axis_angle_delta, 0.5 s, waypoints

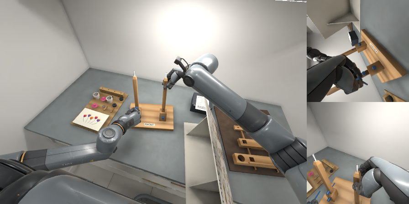R 602 110 258, -27 53 -80, 96 22 -17, 11, tips 17 34 122, 25 61 124, 6 62 124, -13 55 121. L 468 254 144, 75 53 -41, -56 83 5, 5, tips 17 -35 123, 24 -57 124, 6 -57 125, -14 -43 56. Base. Head 17 49. Camera 123 23 685, 63 20 -75, 30 -95 0

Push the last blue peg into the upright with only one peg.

right position: -0.1 0.0 -0.5; rotation: -0.42 0.49 0.76 1.0; gripper: 0.0; thumb: 0.7 4.0 -2.3; index: -0.2 -2.8 -1.3; middle: 0.0 -1.4 -0.6; ring: 0.0 0.0 0.1
left position: 0.8 -10.4 -1.4; rotation: 0.67 -0.06 -0.74 28.2; gripper: 0.0; thumb: 0.3 -2.3 -0.9; index: -0.1 1.2 -0.4; middle: 0.0 1.5 -0.8; ring: 0.0 0.0 0.0
base: 0.0 0.0 0.0
head: 0.1 0.0
